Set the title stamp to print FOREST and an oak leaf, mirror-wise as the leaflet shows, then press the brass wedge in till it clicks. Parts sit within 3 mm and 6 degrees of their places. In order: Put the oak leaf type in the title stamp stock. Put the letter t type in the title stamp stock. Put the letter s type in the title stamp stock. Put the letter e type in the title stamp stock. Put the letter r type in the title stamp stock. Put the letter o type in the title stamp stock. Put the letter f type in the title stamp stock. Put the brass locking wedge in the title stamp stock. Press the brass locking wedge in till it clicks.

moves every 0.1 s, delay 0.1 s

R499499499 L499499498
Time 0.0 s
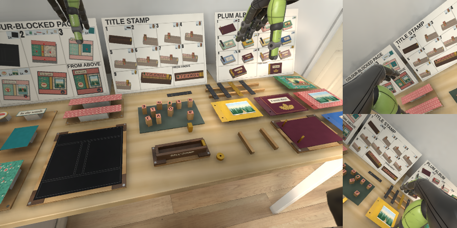C543 R548533349500600500471500596096t515488623i521606624m504606625r487607622l472604602e601543309 L443529361500600500528500404096t515512623i521394624m504394625r487393622l472396602e413527287

B499496500
B497487500
B495475500
B493463500
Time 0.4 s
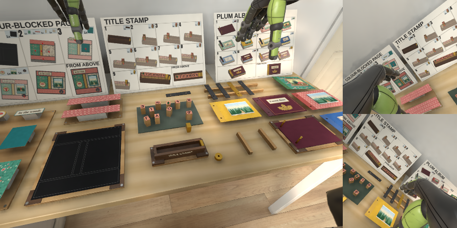C543 R548533349500600500471500596096t515488623i521606624m504606625r487607622l472604602e602543309 L443529361500600500528500404096t515512623i521394624m504394625r487393622l472396602e413527287

R506500499 L506498500 B491453500
B489447500
B488445500
B489447500
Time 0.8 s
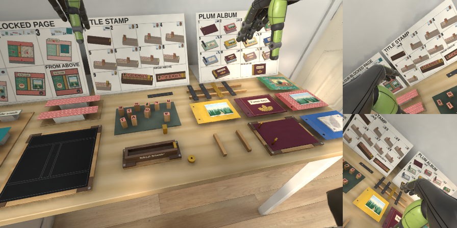C543 R548534348500600500471500596096t515488623i521606624m504606625r487607622l472604602e598543309 L443529361500600500528500404096t515512623i521394624m504394625r487393622l472396602e410526287

B490452500
B492459500
B494469500
B496481500
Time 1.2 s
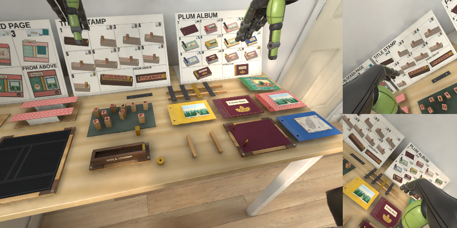C543 R547534349499600500471500596096t515488623i521606624m504606625r487607622l472604602e598543309 L442529361500600500528500404096t515512623i521394624m504394625r487393622l472396602e410527287

hold
hold
hold
hold
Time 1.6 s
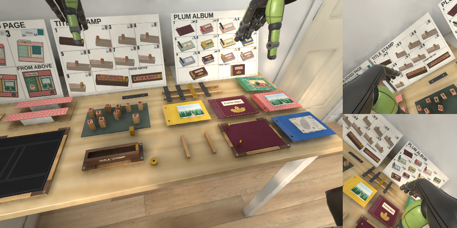C543 R547533348500600500471500596096t515488623i521606624m504606625r487607622l472604602e601543310 L442529361500600500528500404096t515512623i521394624m504394625r487393622l472396602e413527287

hold
hold
hold
hold
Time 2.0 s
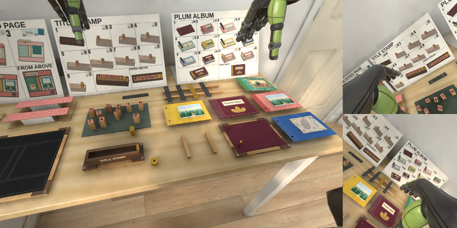C543 R548534349499600500471500596096t515488623i521606624m504606625r487607622l472604602e601543309 L443529361500600500528500404096t515512623i521394624m504394625r487393622l472396602e413527287

hold
hold
hold
Li499500500m500510500r500504501
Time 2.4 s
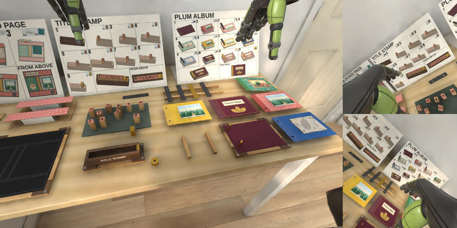C543 R548533348500600500471500596096t515488623i521606624m504606625r487607622l472604602e601543309 L443529361500600500528500404096t515512623i521394624m504394625r487393622l472396602e413527287

Li497500500m500534493r500524499l501512505
Li495500500m501555471r501558481l505543504
Li495500500m502549457r502559455l507563480
Lm502526462r502537451l505550456
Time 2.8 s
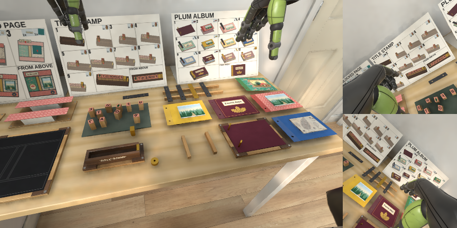C543 R548533348500600500471500596096t515488623i521606624m504606625r487607622l472604602e601543309 L443529361500600500528500404079t515512623i517395624m505441608r488438613l475426609e413527287

Lr501511468l503522458
Lm500502493r501501489l501502478
Lm500501495l500498493
Lm500500496r501500498l500499496
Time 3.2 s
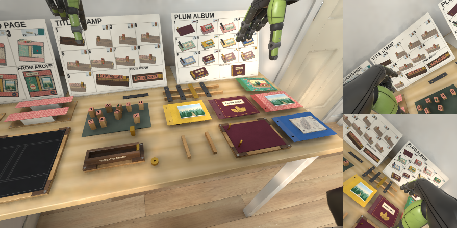C543 R548534349500600500471500596096t515488623i521606624m504606625r487607622l472604602e601543309 L443529361500600500528500404072t515512623i515395624m506457578r490460571l479462563e413527287

Lr500500498l500499497
Lr500500496
hold
hold
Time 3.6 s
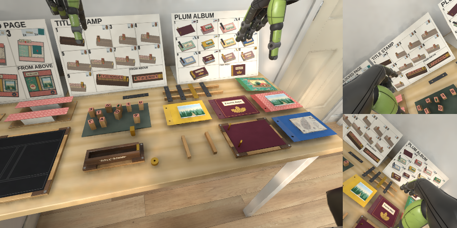C543 R548534348500600500471500596096t515488623i521606624m504606625r487607622l472604602e601543309 L443529361500600500528500404072t515512623i515395624m506456575r490460567l479461560e413527287

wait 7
L500503499500501500500t500496501i500508501
L501509499t500488502i500517502e495504499
L501517499500503500500t500488501i500516501e490507498
L502522499500504500500t500487500i500513500e488511498
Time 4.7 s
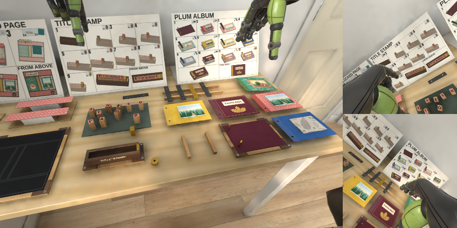C543 R548534349500600500471500596096t515488623i521606624m504606625r487607622l472604602e601543309 L443531361500600500527500404063t515507624i515403625m506456575r490460566l479461560e412527287

L503530500500505499500t500490500i500512500
L504535501500506500500t500489500i500512500
L504537500500506500500t500488500i500512500
L505536500500506500500t500490500i500510500
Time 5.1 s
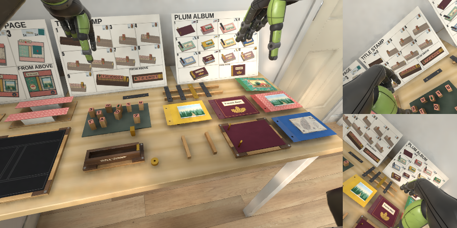C543 R548534349500600500471500596096t515488623i521606624m504606625r487607622l472604602e601543309 L445544361500600500520500402039t515492625i515421625m506456575r490460566l479461560e407535287

L505537500500506499500t500490500i500505500
L504537500500506499500t500491500i500504500
L504537500500506500500t500499499i500504499
L505537501500506500500t501489498i502515497m500500498r500499498l500500498
